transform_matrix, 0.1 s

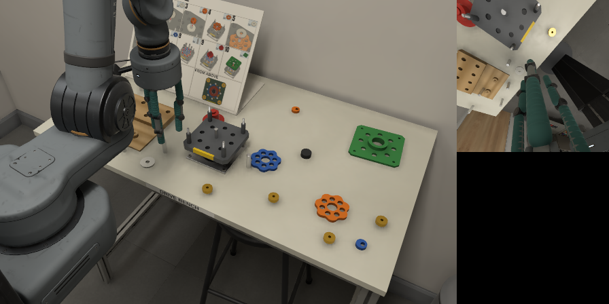R 430 33 149, -1 -1 -100, -17 -99 1, 50. Base. Camera -147 -461 781, 63 36 -69, 49 -87 0
matrix: 0.986 -0.168 -0.008 0.430 -0.168 -0.986 -0.008 0.033 -0.007 0.009 -1.000 0.149; gripper: 0.050
base: 0.000 0.000 0.000

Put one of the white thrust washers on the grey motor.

matrix: 0.983 -0.185 -0.004 0.430 -0.185 -0.983 0.000 0.075 -0.004 0.001 -1.000 0.106
